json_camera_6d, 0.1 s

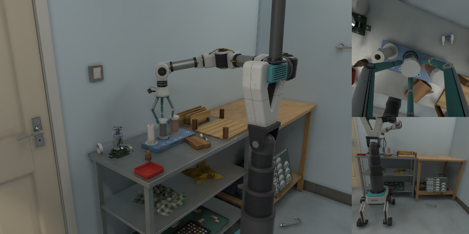R -73 22 1763, 1 95 31, 80 -19 56, 53, tips 0 -32 199, 30 16 199, -27 16 198. Base. Camera 1506, -1 -95 -30
{"arm": {"position": [-0.073, 0.022, 1.763], "rotation": [-0.595, -0.243, 0.766, 0.804, -0.194, 0.562], "gripper": 0.053, "thumb": [0.000, -0.032, 0.199], "index": [0.030, 0.016, 0.199], "middle": [-0.027, 0.016, 0.198]}, "base": [0.000, 0.000, 0.000]}

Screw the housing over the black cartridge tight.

{"arm": {"position": [-0.073, 0.022, 1.763], "rotation": [-0.122, -0.308, 0.944, 0.993, -0.045, 0.113], "gripper": 0.038, "thumb": [0.000, -0.021, 0.195], "index": [0.011, 0.006, 0.194], "middle": [-0.012, 0.007, 0.194]}, "base": [0.000, 0.000, 0.000]}
